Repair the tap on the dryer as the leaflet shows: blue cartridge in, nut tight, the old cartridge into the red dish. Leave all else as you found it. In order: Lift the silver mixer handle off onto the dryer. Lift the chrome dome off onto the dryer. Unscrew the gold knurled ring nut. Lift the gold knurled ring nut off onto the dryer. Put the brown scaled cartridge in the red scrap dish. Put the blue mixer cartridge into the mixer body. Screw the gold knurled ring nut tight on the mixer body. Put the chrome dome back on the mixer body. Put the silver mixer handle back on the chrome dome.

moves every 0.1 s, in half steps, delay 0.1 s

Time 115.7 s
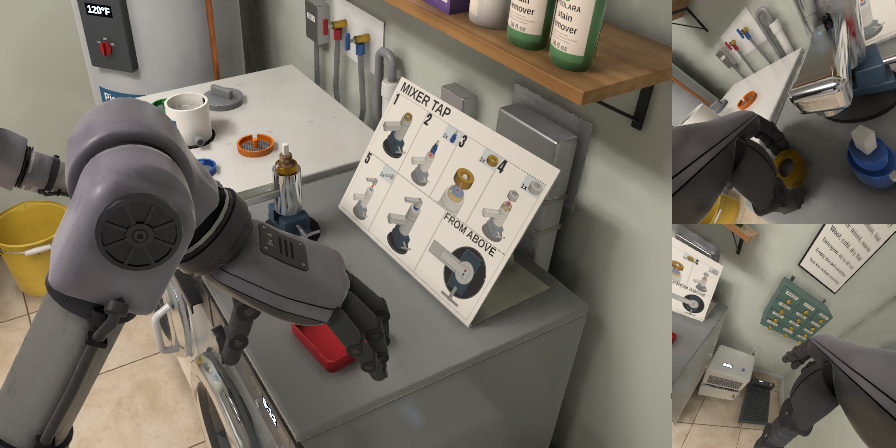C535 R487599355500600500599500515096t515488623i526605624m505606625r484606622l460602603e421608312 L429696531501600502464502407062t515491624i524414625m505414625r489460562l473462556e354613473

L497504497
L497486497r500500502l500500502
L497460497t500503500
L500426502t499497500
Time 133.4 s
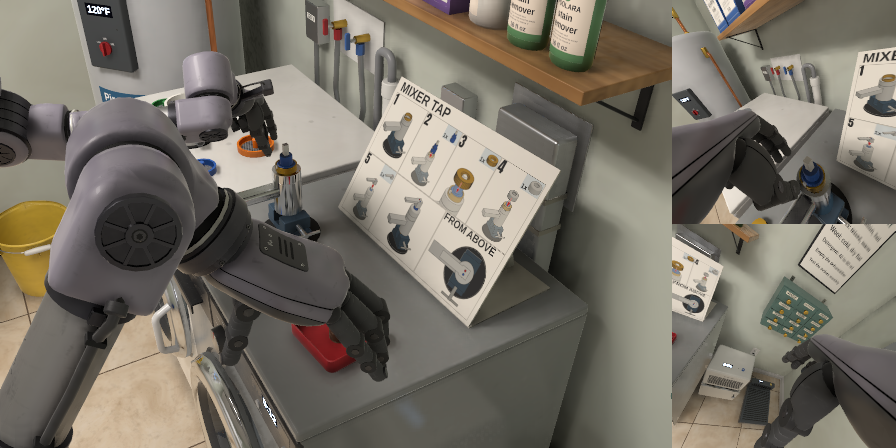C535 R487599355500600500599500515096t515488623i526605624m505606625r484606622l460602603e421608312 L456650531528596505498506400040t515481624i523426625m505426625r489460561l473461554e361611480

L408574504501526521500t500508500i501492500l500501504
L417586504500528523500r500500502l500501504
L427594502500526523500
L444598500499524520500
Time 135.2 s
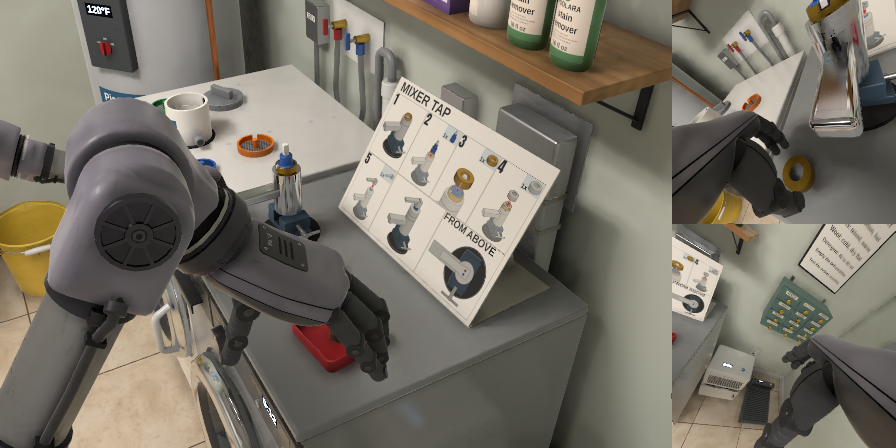C535 R486599355500600500599500515096t515488623i526605624m505606625r484606622l460602603e421608312 L429689531500600500464500407060t514491624i524416625m505416625r489460566l473462560e350611476

L502530499t501493500i500505500m500505500
L502536499i500505500
L502530500t500495500i500505500m500505500
L500518502t500496500i500505500m500505500
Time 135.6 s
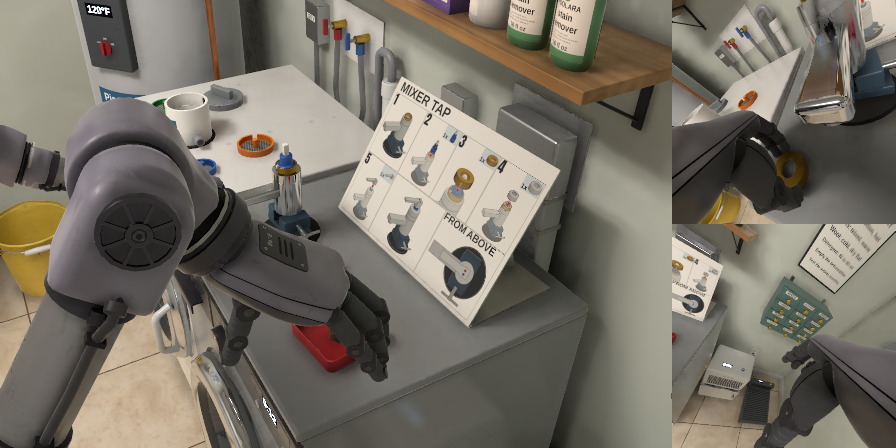C535 R487599355500600500599500515096t515488623i526605624m505606625r484606622l460602603e421608312 L429695531500600500464500407049t515485624i523421625m505420625r489460566l473462560e353613474

Li500505500m500505500
Lt500501500i500499500m500505500
Li500501500m500500501
Lt501490499i500505499m500503499r500500499l500500499
Lt501479496i499510498m500507497r500500497l500500497
Lt502473494i499513498m500511496
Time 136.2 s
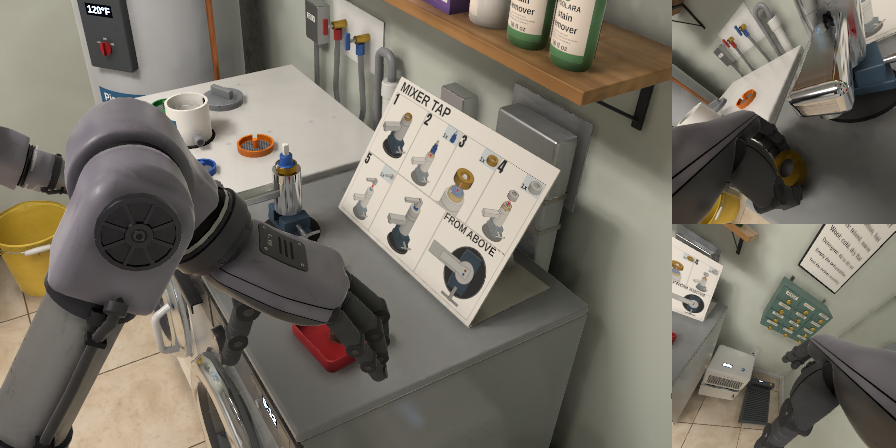C535 R486599355500600500599500515096t515488623i526605624m505606625r484606622l460602603e421608312 L429696531500600500464500407042t515482624i523425625m505426625r489460565l473462559e355613474

Lr500500497l500500497
L500496500t502475494i499514498m500513497r500500497l500500498
L500476500500496500500l500500498
L502448500500490500500r500500497l500500498
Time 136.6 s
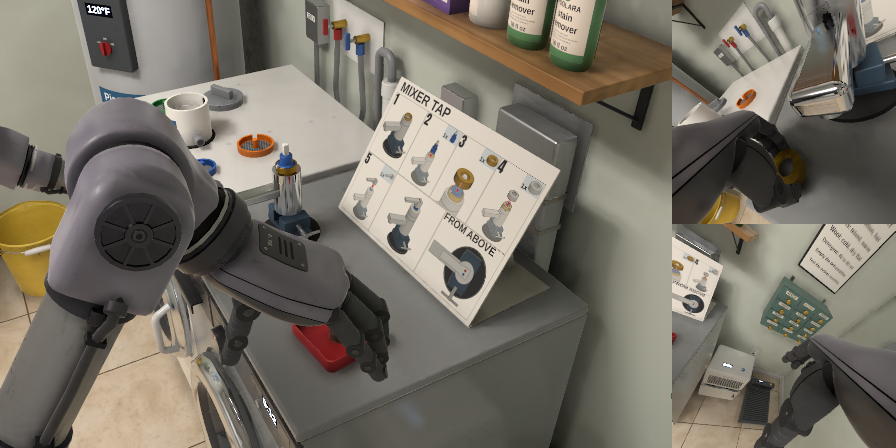C535 R486599355500600500599500515096t515488623i526605624m505606625r484606622l460602603e421608312 L429696531500600500464500407041t514481624i523425625m505426625r489460561l473462556e355613474

L512418501500484500500
L523402500500480500500t503474494m500512496r500499497l500499498
L535394499500478500500
L546390499500478500500
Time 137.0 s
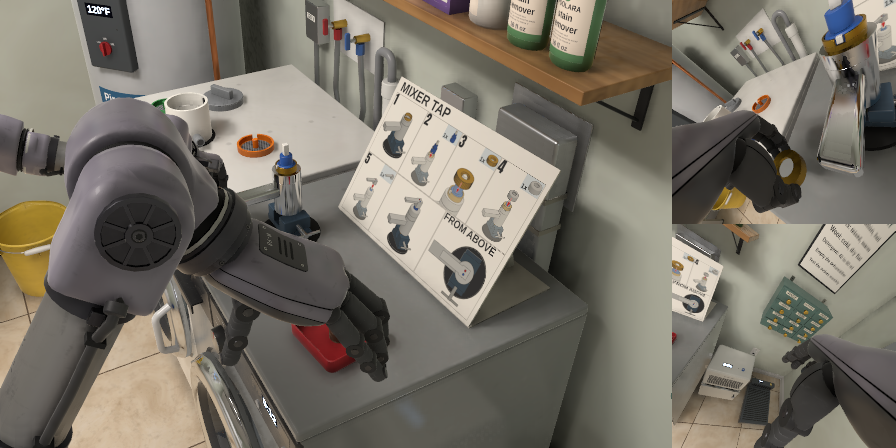C535 R486599355500600500599500515096t515488623i526605624m505606625r484606622l460602603e421608312 L433676531500600500478500403040t514482624i523426626m505426625r488459558l473461553e352611478

L556394500500478500500r500499499l500499498
L565394498500476502500
L571400497500476502500
L577406499500478500500r500499499l500499499
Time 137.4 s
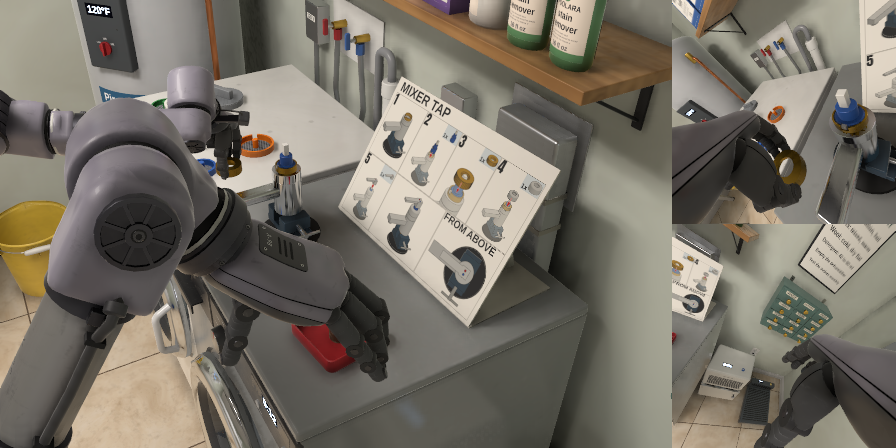C535 R486599355500600500599500515096t515488623i526605624m505606625r484606622l460602603e421608312 L445655531500600500494500400040t514482624i523426626m505426625r488458557l472461551e365611480

L585412499500478500500
L591424498500476502500
L589452498500476502500
L573488498500478500500
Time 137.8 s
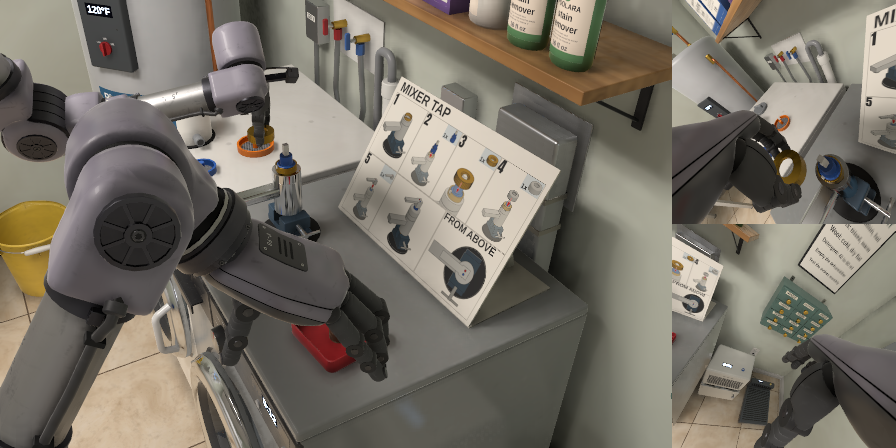C535 R487599355500600500599500515096t515488623i526605624m505606625r484606622l460602603e421608312 L461641530500600500508500400040t514482624i523426626m505426625r488457556l472460550e383611478

L546528497500480500500
L521554497500482500500
L506560500502486500500
L500550500
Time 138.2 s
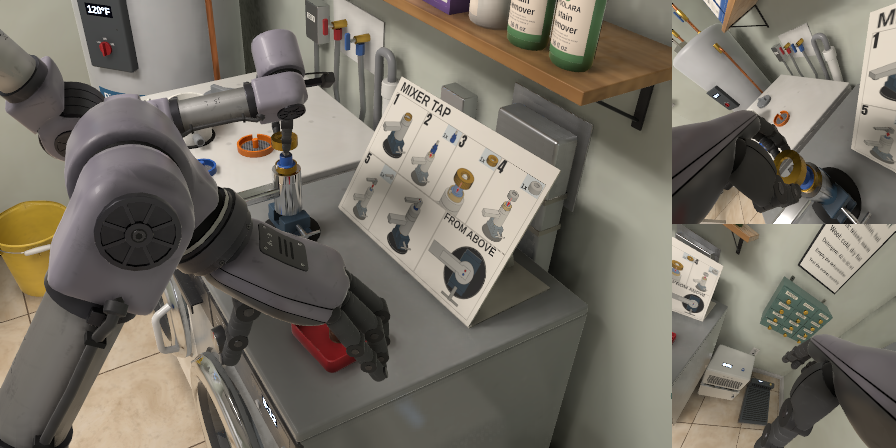C535 R486599355500600500599500515096t515488623i526605624m505606625r484606622l460602603e421608312 L469647530500600499522499402040t514482624i523426626m505426625r488457556l472460550e399608473

L500528500
hold
hold
L500500500
hold
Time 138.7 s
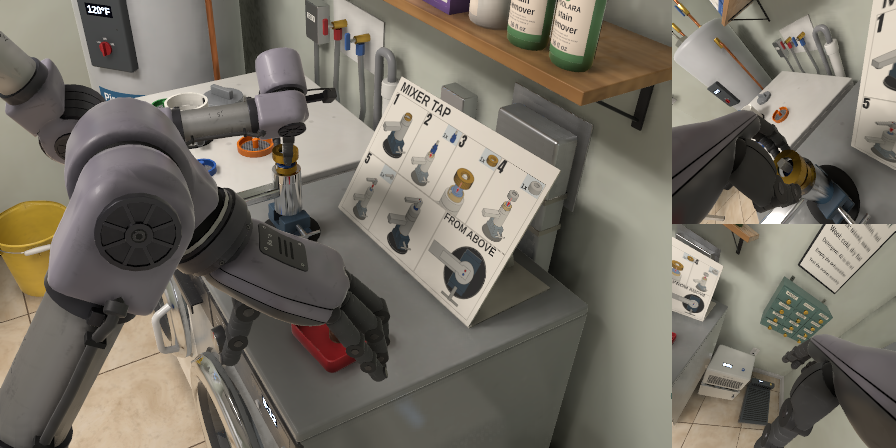C535 R486599355500600500599500515096t515488623i526605624m505606625r484606622l460602603e421608312 L469652530500600500523500403040t514482624i523426626m505426625r488457556l472460550e400608471

L500500502500500498500
L500502502501500496500
L500504502t504474493i499513497
L500508500
L500508500
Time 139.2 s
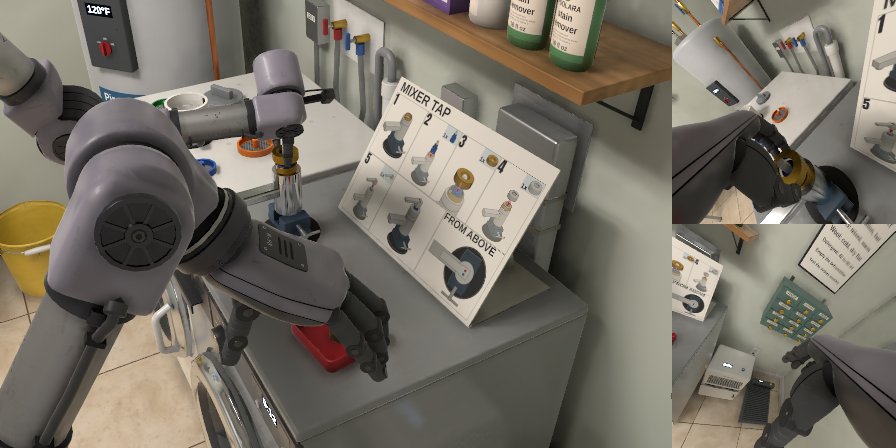C535 R486599355500600500599500515096t515488623i526605624m505606625r484606622l460602603e421608312 L469653530502600501523500403040t515482624i523426625m505426625r488457556l472460550e399608471

L500510500
L500510500
L500510500
L500508500
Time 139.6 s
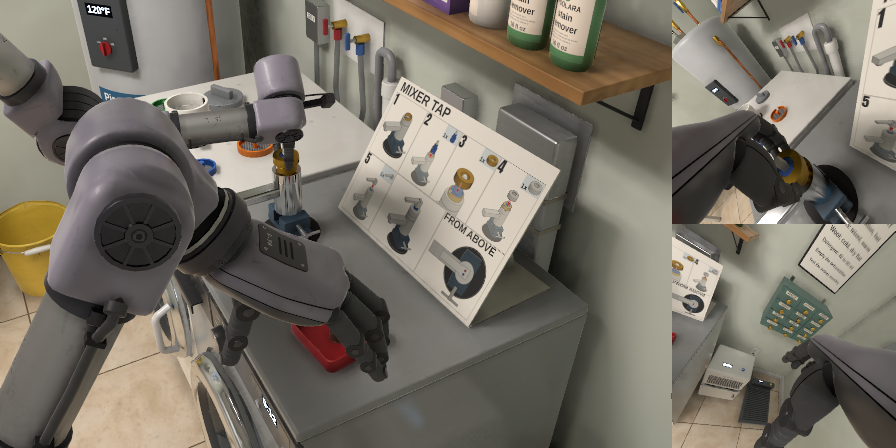C535 R486599355500600500599500515096t515488623i526605624m505606625r484606622l460602603e421608312 L469655530502600501523500403040t516481624i523425625m505426625r488457556l472460550e399608471

L500510500
L500510500
L500500500
hold
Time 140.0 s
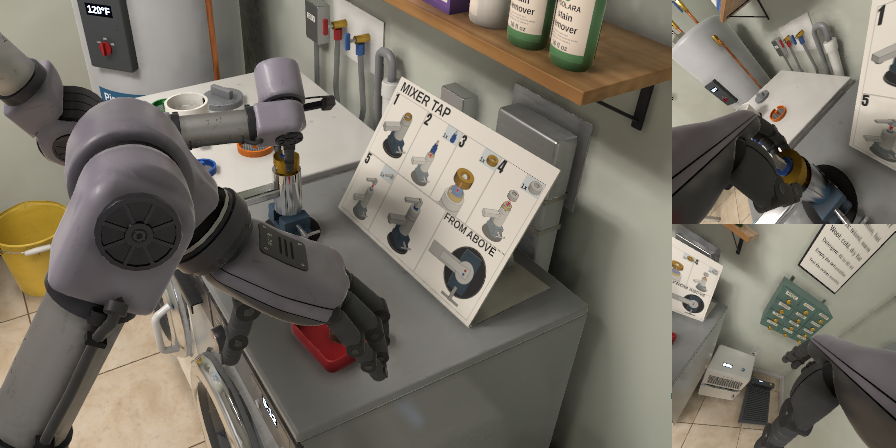C535 R487599355500600500599500515096t515488623i526605624m505606625r484606622l460602603e421608312 L469656530502600501523500403040t516481624i523425625m505427625r488457556l472460550e399608471

hold
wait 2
Lt501474494m500511497
hold
L499500498502500499500
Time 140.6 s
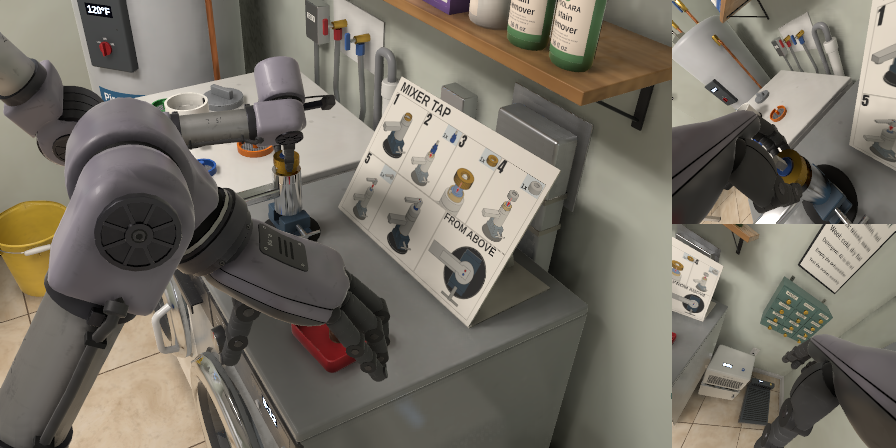C535 R486599355500600500599500515096t515488623i526605624m505606625r484606622l460602603e421608312 L469656530502600501523500403040t515481624i523425625m505426625r488457556l472460550e399608471

L497498497503500497500
L496502499503500497500
L500506502
L500510500
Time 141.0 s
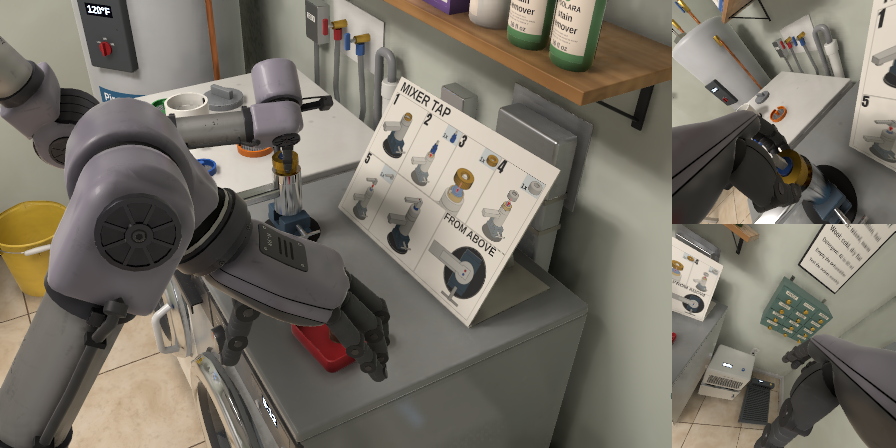C535 R486599355500600500599500515096t515488623i526605624m505606625r484606622l460602603e421608312 L469656530503600502523501403040t514481624i523425625m505426625r488457556l472460550e398609470

L500510500
L500500500
hold
hold
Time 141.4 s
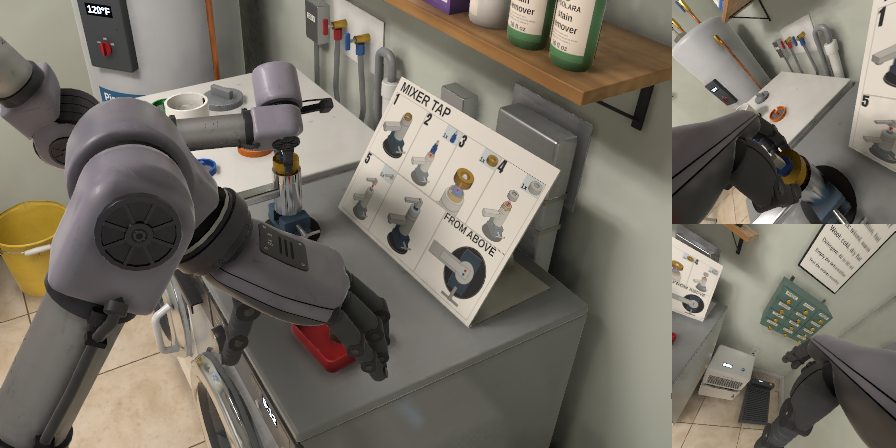C535 R486599355500600500599500515096t515488623i526605624m505606625r484606622l460602603e421608312 L469657530504600502523501403040t514481624i523426625m505426625r488457556l472460550e398609470

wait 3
L500500500500508500500
L500500502500548502500t505464488i499518495m500517494
L501502502501594504500t504471492i499515497m500513496
L501502502500620506500t501490499i500505500m500505499
